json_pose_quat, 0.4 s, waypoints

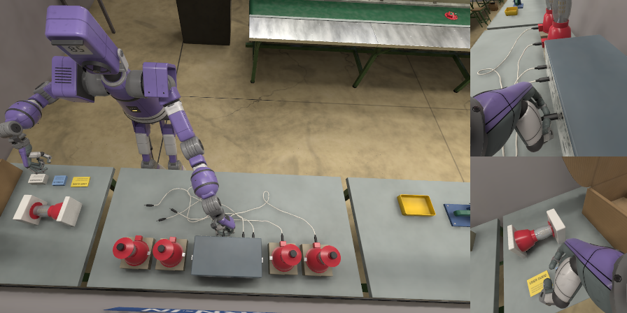R 341 -370 172, -2 70 -72, 74 -47 -48, 11, tips 17 28 106, 17 66 108, 6 43 74, -10 40 66. L 619 486 53, 46 -27 -85, 13 -92 36, 0, tips 14 -37 105, 18 -58 109, 7 -45 63, -10 -44 56. Base. Camera 833 515 1254, -48 1 -88, -3 100 3
{"right": {"position": [0.341, -0.370, 0.172], "rotation": [0.347, -0.846, -0.378, -0.144], "gripper": 0.011, "thumb": [0.017, 0.028, 0.106], "index": [0.017, 0.066, 0.108], "middle": [0.006, 0.043, 0.074], "ring": [-0.010, 0.040, 0.066]}, "left": {"position": [0.619, 0.486, 0.053], "rotation": [0.165, 0.955, 0.107, 0.222], "gripper": 0.000, "thumb": [0.014, -0.037, 0.105], "index": [0.018, -0.058, 0.109], "middle": [0.007, -0.045, 0.063], "ring": [-0.010, -0.044, 0.056]}, "base": [0.000, 0.000, 0.000]}

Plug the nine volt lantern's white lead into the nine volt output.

{"right": {"position": [0.341, -0.369, 0.172], "gripper": 0.012, "index": [0.017, 0.065, 0.108], "ring": [-0.010, 0.040, 0.065]}, "left": {"position": [0.610, 0.492, 0.069], "rotation": [0.166, 0.956, 0.103, 0.220], "gripper": 0.001, "thumb": [0.014, -0.036, 0.105], "middle": [0.007, -0.045, 0.062]}}
